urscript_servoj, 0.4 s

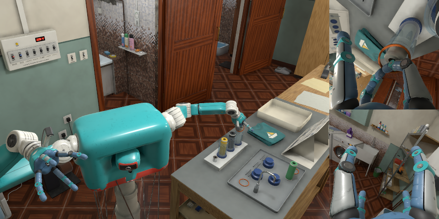R joints 45 82 15 130 -102 63 -32, 412 -291 1447, 90 44 -7, 39 -86 -33, 126, tips 0 -73 123, 72 0 123, 0 72 123, -72 0 123. L joints -53 40 67 98 -139 73 -131, -64 839 994, -4 61 -79, 14 -78 -61, 0, tips 0 5 111, 85 0 118, 0 -6 111, -76 0 122. Torso joints 515. Base. Camera 1012 -295 1996, -76 39 -52, 45 89 2
servoj([0.7914, 1.4310, 0.2644, 2.2638, -1.7827, 1.1014, -0.5578]) # right
rq_move(0) # right
set_thumb([0.000, -0.073, 0.123]) # right
set_index([0.072, 0.000, 0.123]) # right
set_middle([0.000, 0.072, 0.123]) # right
set_ring([-0.072, 0.000, 0.123]) # right
servoj([-0.9330, 0.6904, 1.1646, 1.7049, -2.4213, 1.2747, -2.2911]) # left
rq_move(255) # left
set_thumb([0.000, 0.005, 0.111]) # left
set_index([0.085, 0.000, 0.118]) # left
set_middle([0.000, -0.006, 0.111]) # left
set_ring([-0.076, 0.000, 0.122]) # left
set_torso([0.515])
set_base([0.000, 0.000, 0.0000])

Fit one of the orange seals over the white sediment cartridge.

servoj([-0.9308, 0.6886, 1.1590, 1.7011, -2.4243, 1.2694, -2.2902]) # left
set_thumb([0.000, 0.001, 0.108]) # left
set_middle([0.000, 0.001, 0.105]) # left
set_base([0.000, 0.000, -0.0004])
